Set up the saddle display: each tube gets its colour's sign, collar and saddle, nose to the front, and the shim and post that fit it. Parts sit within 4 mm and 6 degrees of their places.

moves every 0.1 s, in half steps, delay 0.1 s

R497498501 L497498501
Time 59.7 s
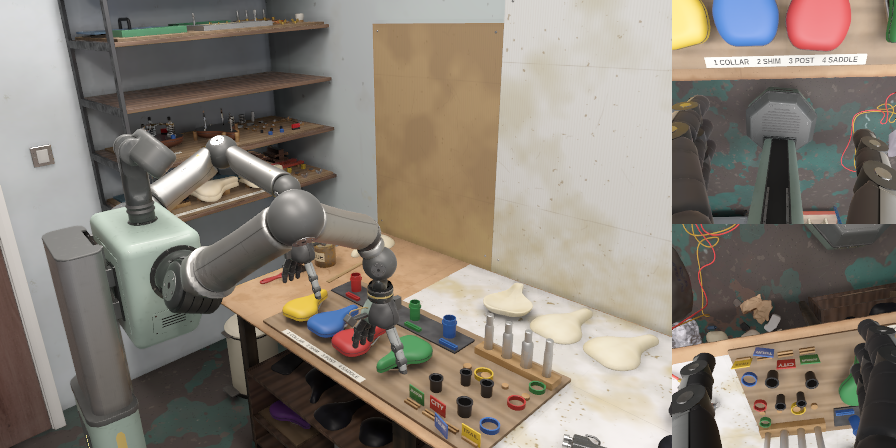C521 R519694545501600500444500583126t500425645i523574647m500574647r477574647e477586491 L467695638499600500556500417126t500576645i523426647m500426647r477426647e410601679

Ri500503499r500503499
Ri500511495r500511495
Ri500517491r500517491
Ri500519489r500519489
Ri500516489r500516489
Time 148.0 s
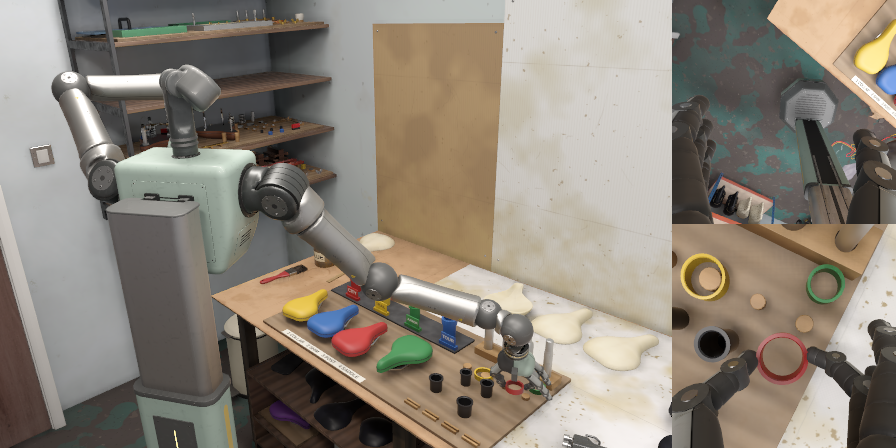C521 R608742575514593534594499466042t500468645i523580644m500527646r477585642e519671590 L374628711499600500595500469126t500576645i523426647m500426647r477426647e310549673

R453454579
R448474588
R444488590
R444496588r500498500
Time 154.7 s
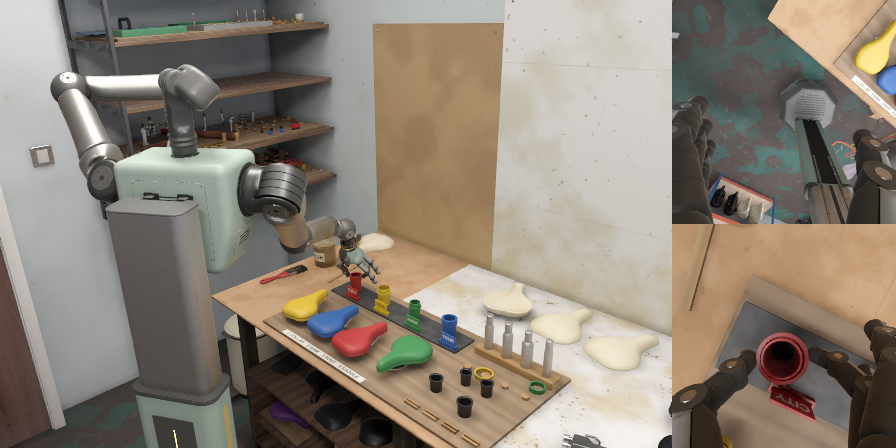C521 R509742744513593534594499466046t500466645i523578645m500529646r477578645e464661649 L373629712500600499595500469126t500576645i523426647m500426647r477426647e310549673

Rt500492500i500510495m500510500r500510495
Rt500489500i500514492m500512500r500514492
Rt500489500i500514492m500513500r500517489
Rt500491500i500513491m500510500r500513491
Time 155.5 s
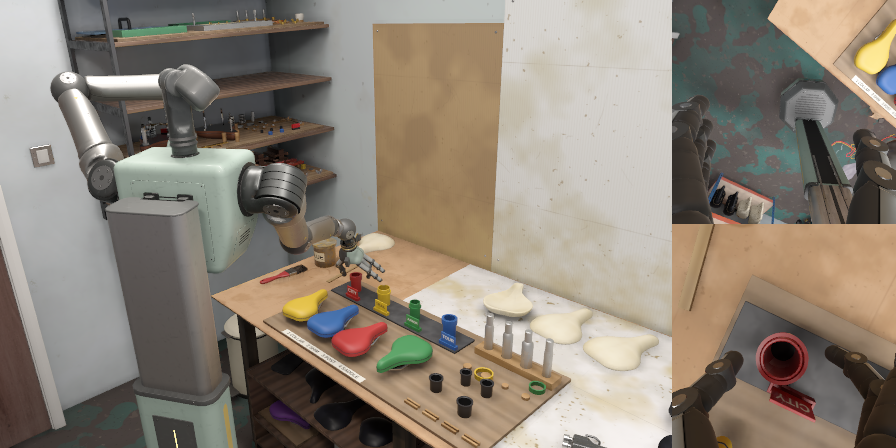C521 R509742744513593534594499466077t500452645i523600631m500546646r477600631e464661649 L373629712500600499595500469126t500576645i523426647m500426647r477426647e310549673

R499498497
hold
hold
R501496498
R499490497
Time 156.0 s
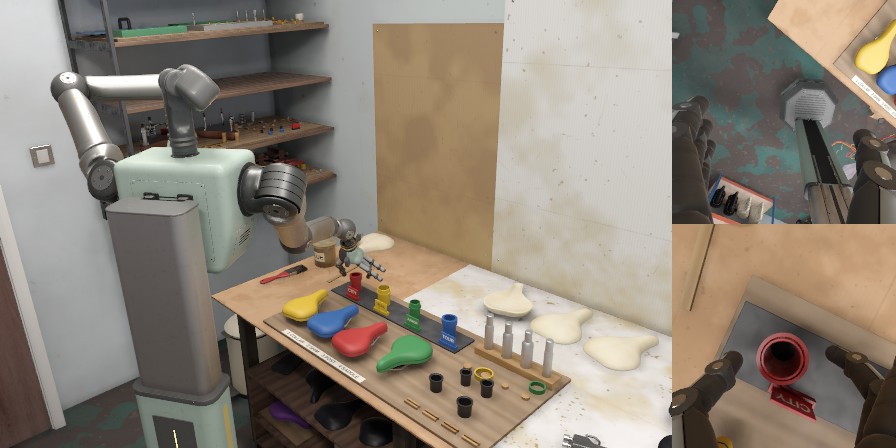C521 R509742744513593534594499466077t500452645i523603629m500546646r477602629e464661649 L373629712500600499595500469126t500576645i523426647m500426647r477426647e310549673

R500482496
R501470494498500499500
R507462488498494499500
R521468468497480501500
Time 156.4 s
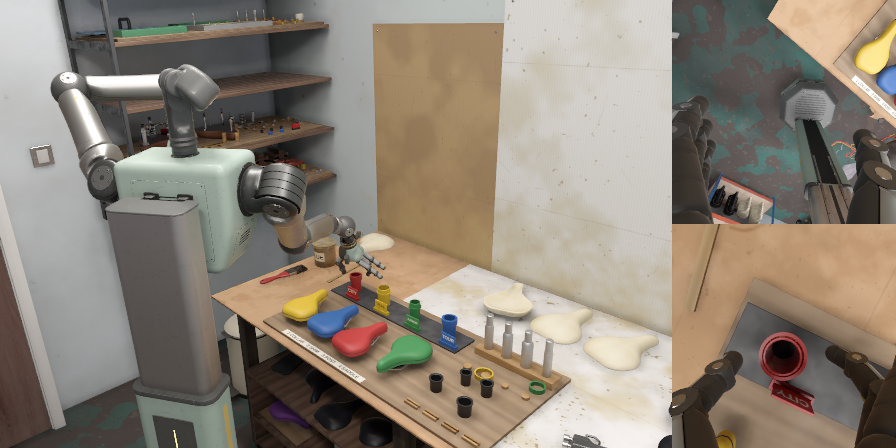C521 R509738744514593533594498466077t500452645i523603629m500546646r477602629e463662649 L373629712500600499595500469126t500576645i523426647m500426647r477426647e310549673

R533480448495468501500
R541488438495464501500
R540492436495462501500
R540496436495462501500
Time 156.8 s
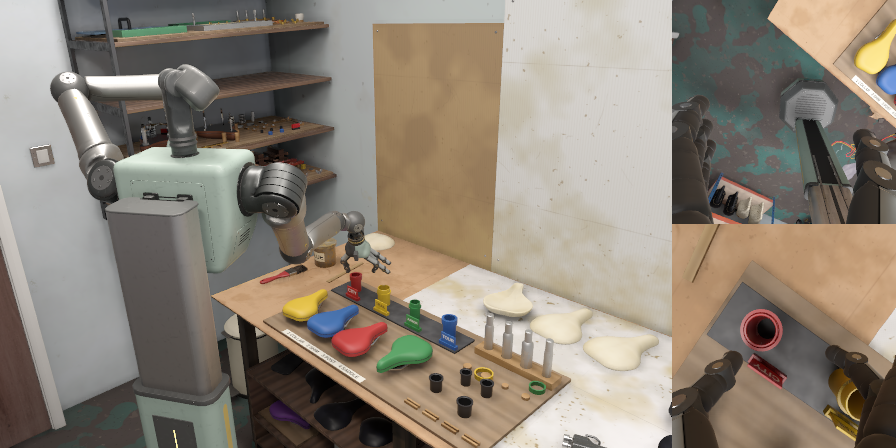C521 R514733735507594533599498486077t500452645i523602629m500547646r477602629e464668642 L373629712500600499595500469126t500576645i523426647m500426647r477426647e310549673

R539496437496464500500
R539498437496464500500
R540500436494462499500
R539498437494464499500
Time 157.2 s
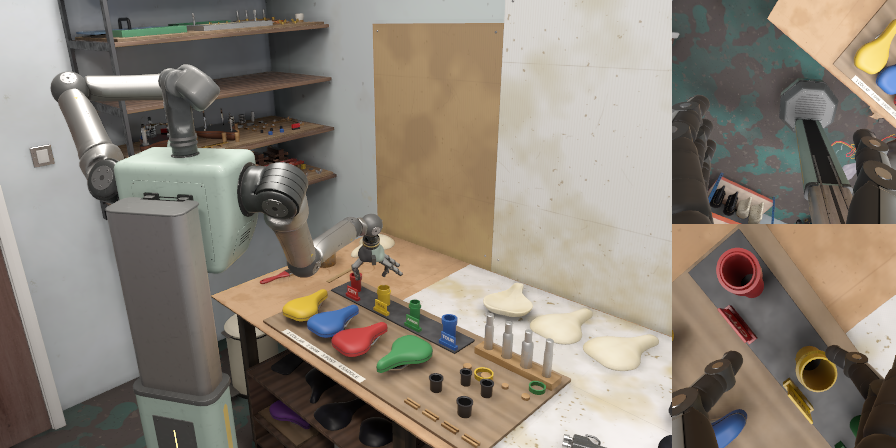C521 R523733721497595530599498515077t500452645i523602629m500547646r477602629e470674634 L373629712500600499595500469126t500576645i523426647m500426647r477426647e310549673

R539498437496464500500
R539498437496464500500
R539498437494464499500
R539500437495464497500
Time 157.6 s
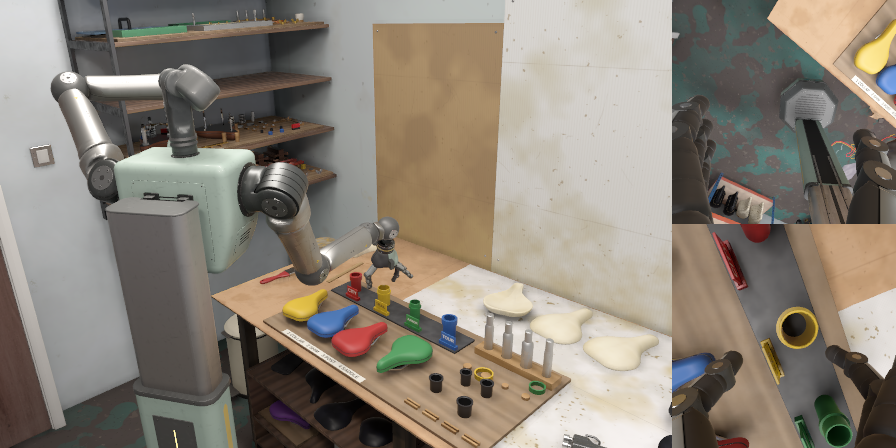C521 R532732707491597524591498542077t500452645i523602629m500547646r477602629e476678628 L373629711500600499595500469126t500576645i523426647m500426647r477426647e310549673

R539498437495464497500
R538498436495464497500
R537498438497464498500
R539498437497464498500
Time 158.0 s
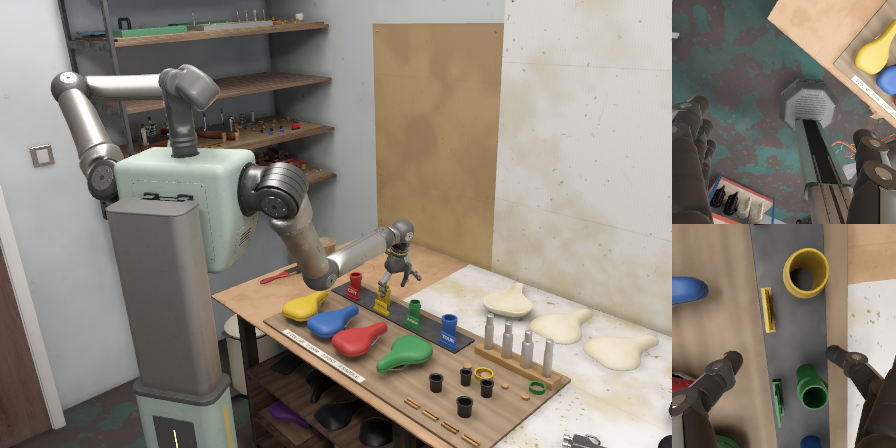C521 R540732693487598517575498566077t500452645i523602629m500547646r477602629e481679623 L373629711500600499595500469126t500576645i523426647m500426647r477426647e310549673

R539498437496462495500
R538500436496462495500
R537498438498464496500
R538498439498464496500
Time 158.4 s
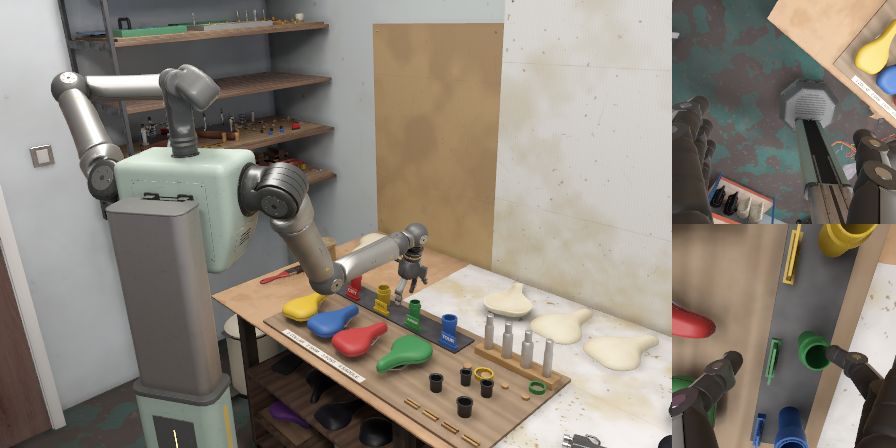C521 R549732680485598511553499585077t500452645i523602629m500547646r477602629e486681618 L373629711500600499595500469126t500576645i523426647m500426647r477426647e310549673

R537498438496464495500
R537498438497464494500
R538498436499464495500
R538498436499464495500
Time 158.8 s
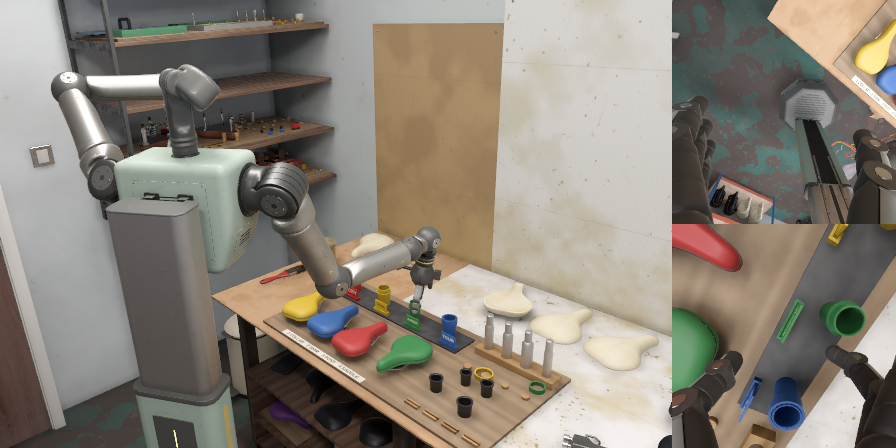C521 R556732668486599506531499595077t500452645i523602629m500547646r477602629e490681613 L373629711500600499595500469126t500576645i523426647m500426647r477426647e310549673

R538498436499464495500
R535498437500464496500
R537498438500464496500
R538498436499462495500
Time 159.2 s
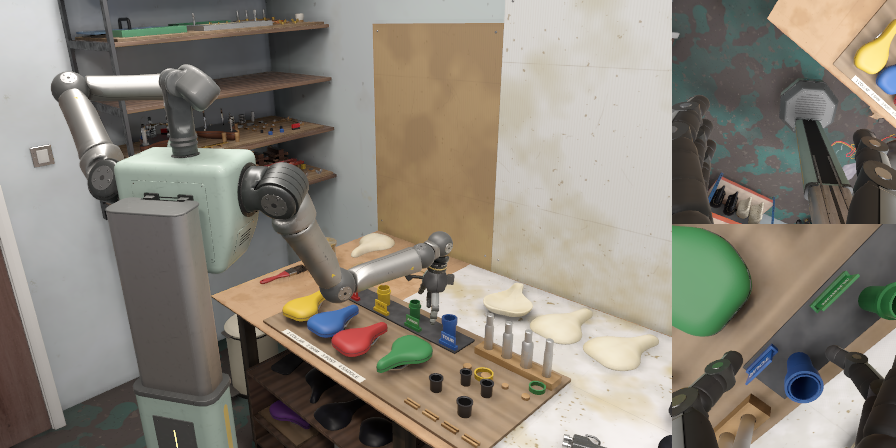C521 R565732654489599502503499600077t500452645i523602629m500547646r477602629e493682608 L373628711500600499595500469126t500576645i523426647m500426647r477426647e310549673

R539498435499466495500
R542498429500474496500
R546498422501482498500
R551498414501490498500
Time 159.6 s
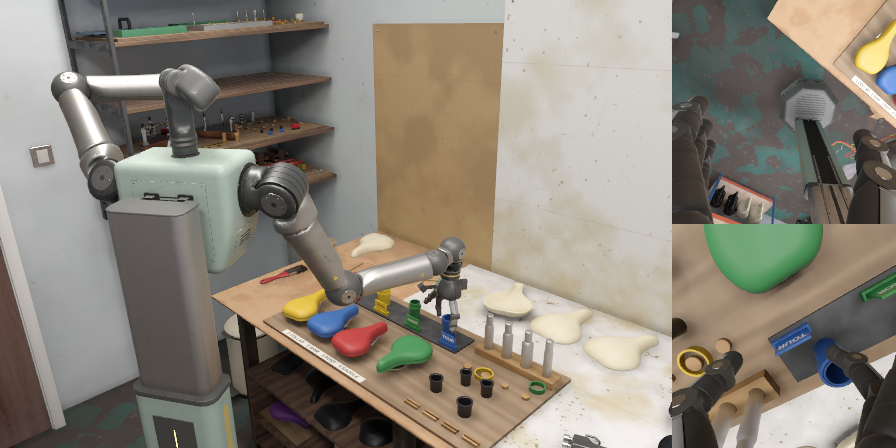C521 R575732638493600499474499597077t500452645i523602629m500547646r477602629e497682604 L373628711500600499595500469126t500576645i523426647m500426647r477426647e310549673

R553502410
R555508407
R552516412
R545528424
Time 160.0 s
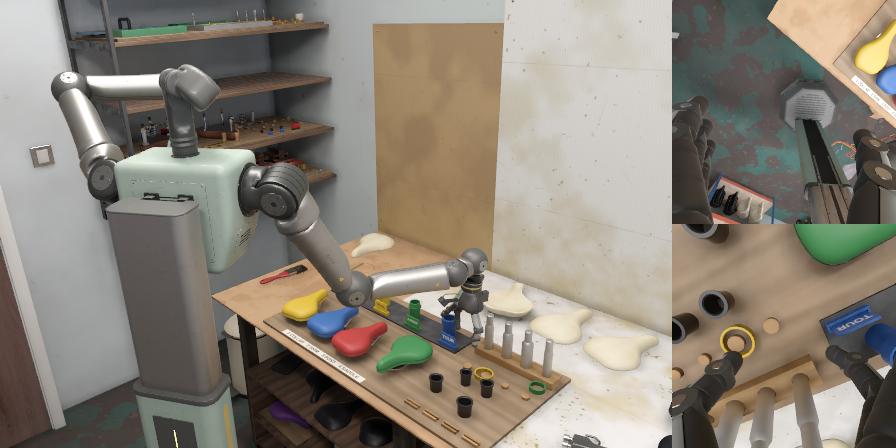C521 R587733618493600500470498595077t500452645i523602629m500547646r477602629e504679597 L373628711500600499595500469126t500576645i523426647m500426647r477426647e310549673

R536536440498500499500
R520538463
R508532482
R501516494
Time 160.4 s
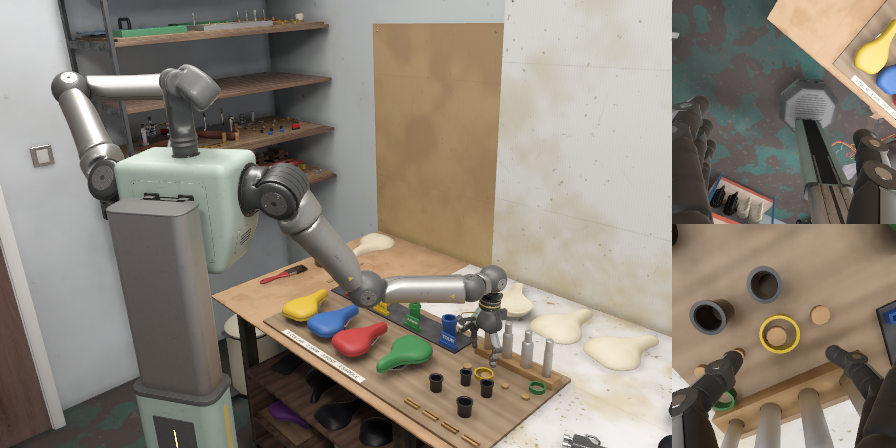C521 R595741605493600499470498595077t500452645i523602629m500547646r477602629e512676590 L374628711500600500595500469126t500576645i523426647m500426647r477426647e310549673

hold
hold
hold
hold
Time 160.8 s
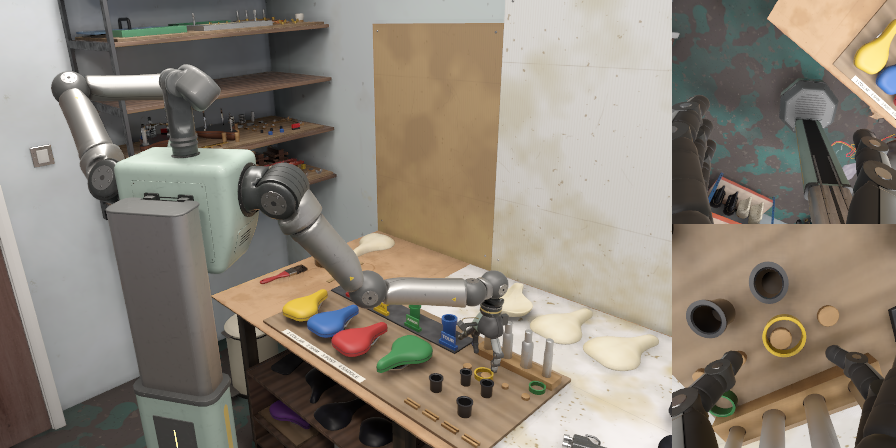C521 R595744604493600499470499595077t500452645i523602629m500547646r477602629e512675589 L373628711500600499595500469126t500576645i523426647m500426647r477426647e310549673

hold
R495498501
hold
hold
R498496499
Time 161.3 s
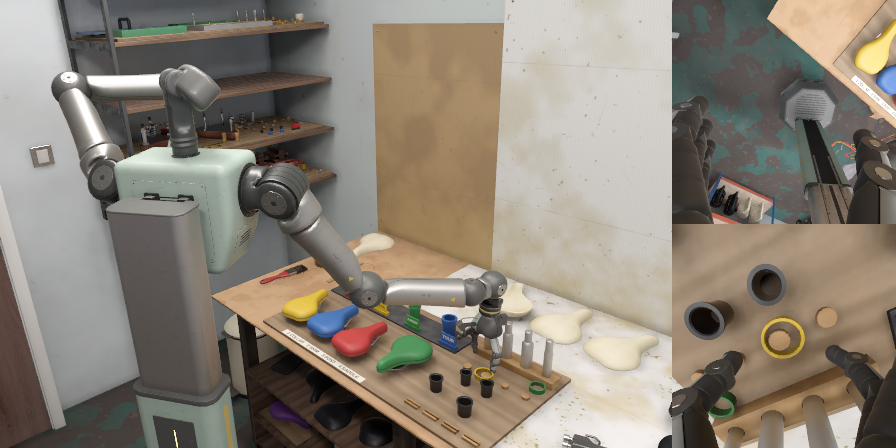C521 R595744605493600499470499595077t500452645i523602629m500547646r477602629e512676589 L373628711500600500595500469126t500576645i523426647m500426647r477426647e310549673

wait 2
R498514499499500502500t500503500m500496500
R499532497501500503500t500505500m500494500
R499542497
R499542497500500500500
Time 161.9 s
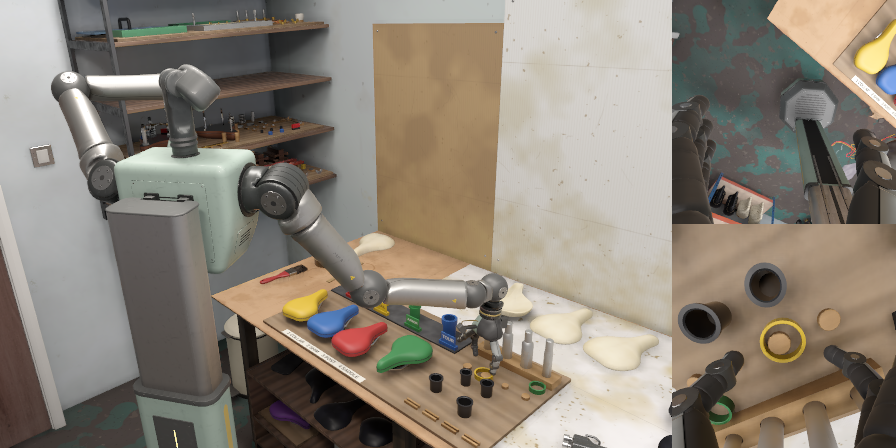C521 R595747605492600499470498595072t500453645i523602629m500544646r477602629e513675588 L373628711500600500595500469126t500576645i523426647m500426647r477426647e310549673

R499532497t500499500m500499500
R497520498t500503500m500494500r500499501
Rt500501500m500500501r500501500
R498500499t500502500m500498500r500500501
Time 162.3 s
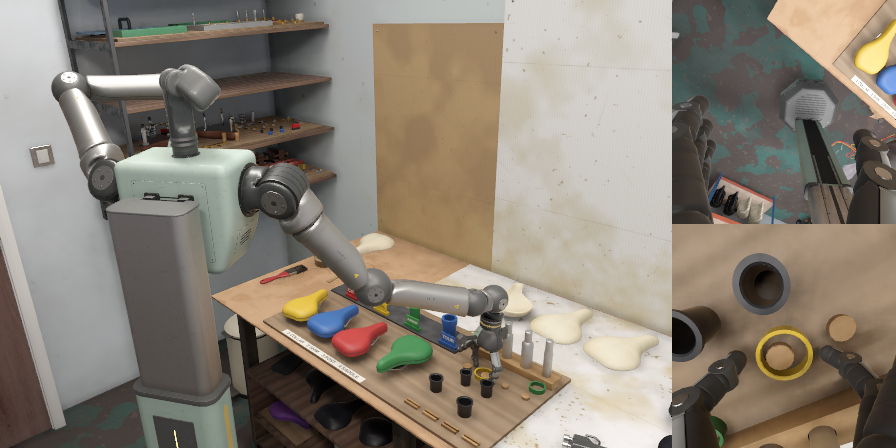C521 R595755604491600499470498595067t500456645i523602629m500540646r477602629e515673587 L374628711500600500595500469126t500576645i523426647m500426647r477426647e310549673

Rm500502500r500500499
Rr500499500
Rt500501500m500498500r500501499
Rt500505500m500495500
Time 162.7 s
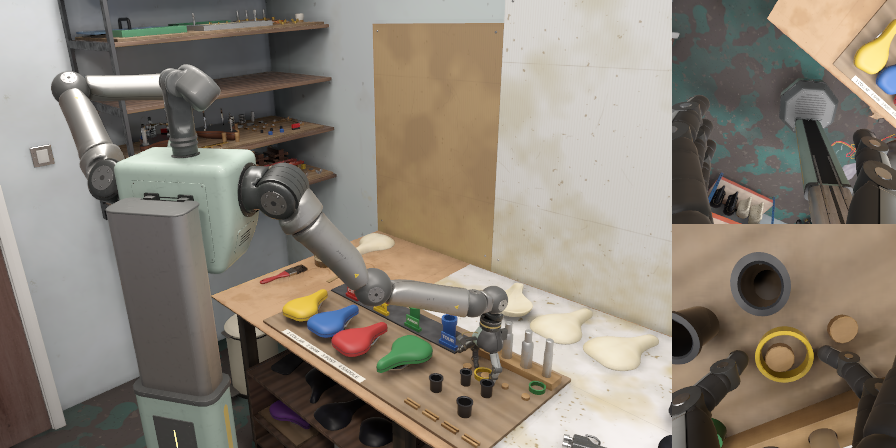C521 R595755604492600499470498595065t500457645i523602629m500539647r477602630e516673587 L373628711500600500595500469126t500576645i523426647m500426647r477426647e310549673

hold
Rt500505500m500495500
Rt500505500m500495500
Rt500505500m500495500
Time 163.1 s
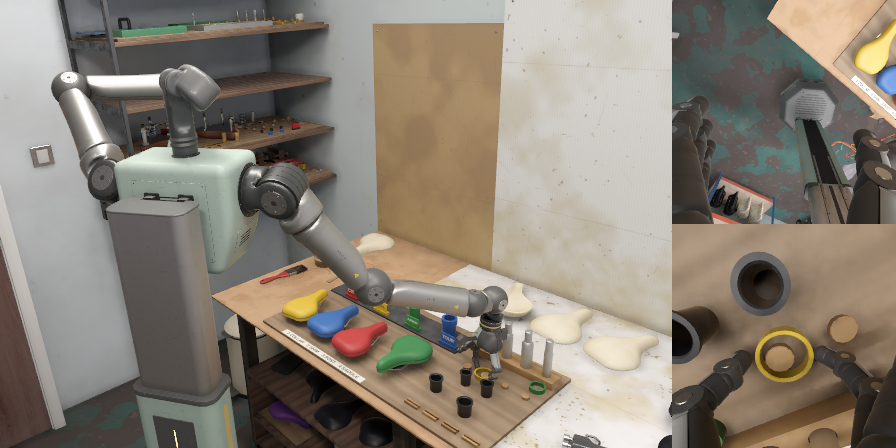C521 R595755604492600499470498595056t500461645i523602629m500535647r477603629e516673587 L374628711500600500595500469126t500576645i523426647m500426647r477426647e310549673

Rt500505500m500495500
Rt500501500m500498500
Rt500505499i500499501m500491498r500498502
Rt500510498i500496504m500483496r500495505
Rt500514497i500492506m500479494r500494505
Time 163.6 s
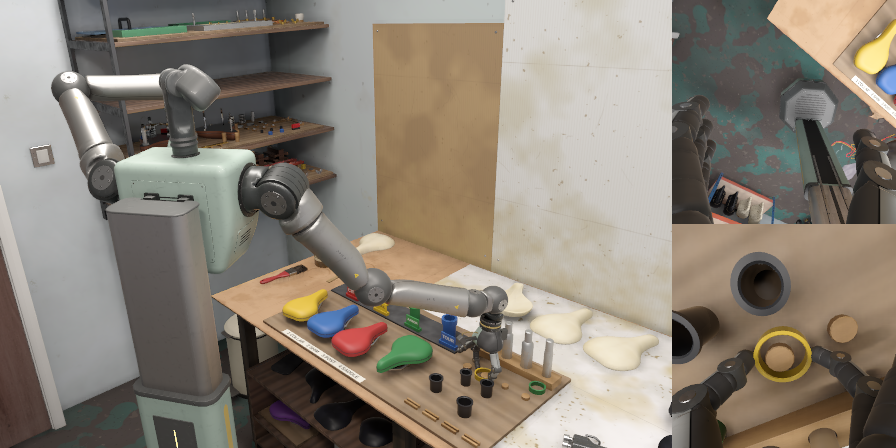C521 R595755604492600499470498595049t500464645i523602630m500531647r477602630e516673587 L373628711500600500595500469126t500576645i523426647m500426647r477426647e310549673

Ri500493506m500481495r500494505
Rt500515497i500494505m500480495r500494505
Ri500493505r500494505
Rr500493505
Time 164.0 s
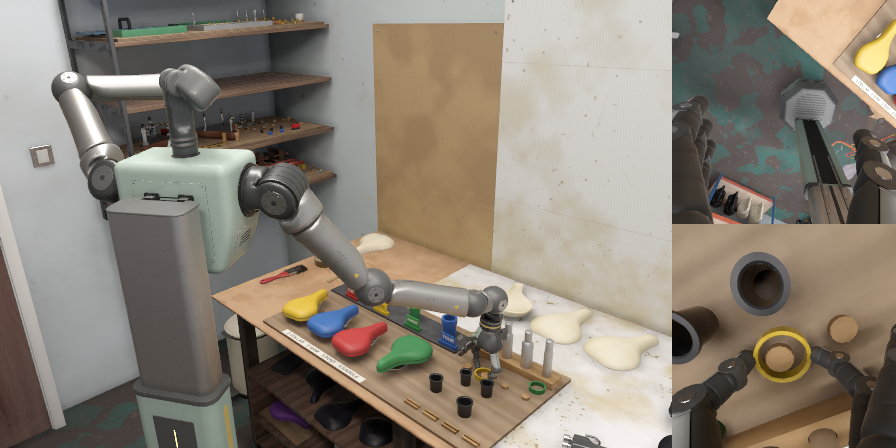C521 R595755604492600499470498595048t500465645i523594636m500530646r477595636e516673587 L374628711500600500595500469126t500576645i523426647m500426647r477426647e310549673

R498492499
R497474501500502500500i500496503m500479494
R494452503500506500500i500495503r500497502
R489430514500512500500i500497502r500497502
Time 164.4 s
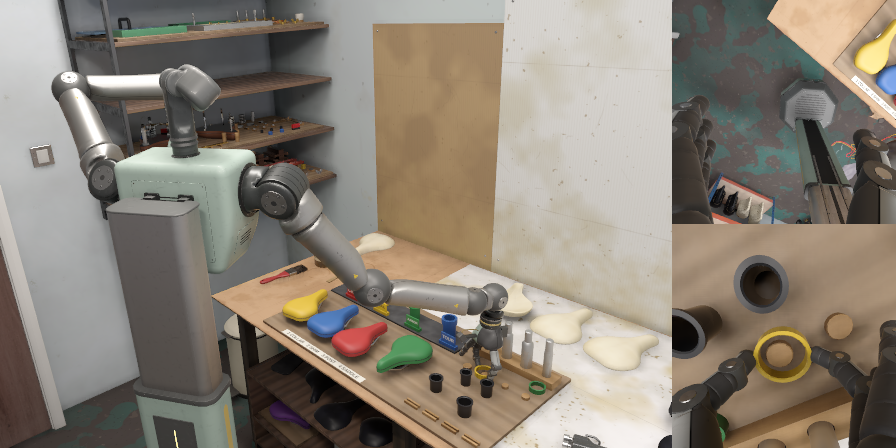C521 R595752605492600499471499596048t500465645i523588641m500531646r477589640e515674588 L374628711500600500595500469126t500576645i523426647m500426647r477426647e310549673

R480420530500516500500i500500499
R468430551502518501500i500500499
R457444570502518501500i500499501
R452464581499518502500i500495503
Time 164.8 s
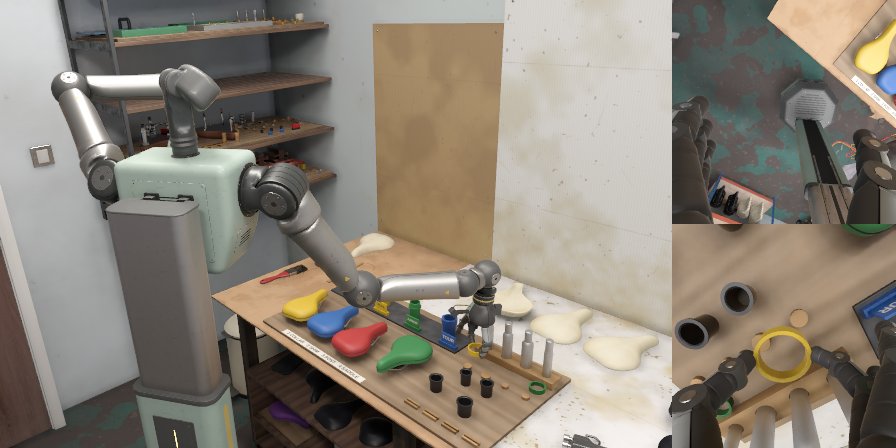C521 R590737613492600501483498599048t500465645i523585642m500531646r477586642e508677594 L373628711500600500595500469126t500576645i523426647m500426647r477426647e310549673

R449480586499518502500i500496502
R448490588502518501500i500501499
R449494586502518501500i500500499
R448494588500518500500i500498501
